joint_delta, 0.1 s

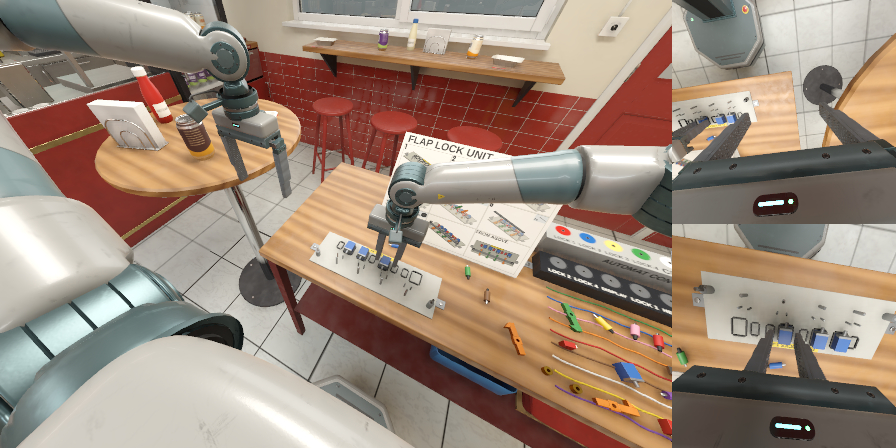R joints 98 4 -109 103 -87 70 -83, 498 81 41, 1 0 -100, 0 100 0, 38. L joints -17 119 21 126 114 -75 43, 429 408 230, 0 0 -100, 0 100 0, 128. Torso joints 710. Base. Camera 125 41 573, 59 32 -75, 48 -88 0

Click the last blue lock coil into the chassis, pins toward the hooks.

R527581506573507510466500 L499502501501500501501500 B500500500
